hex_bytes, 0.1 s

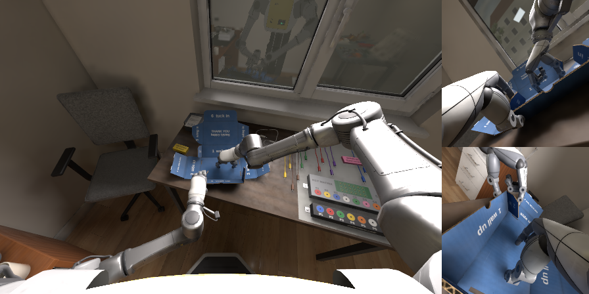R 27 688 460, -1 99 16, -100 -1 3, 41, tips 12 11 134, 15 88 135, 7 47 75, -11 44 67. L -82 655 369, 0 74 67, 0 67 -74, 21, tips 14 -25 134, 16 -77 136, 7 -47 80, -11 -44 71. Base. Head 0 49. Camera 706, 0 75 66, 100 0 0

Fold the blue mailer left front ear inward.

800800800800800800A3080081B7F980080080080080080080080080082A80E804800800800DD27F97D37EB80684B7F98008007EC8008007EC800800800800800
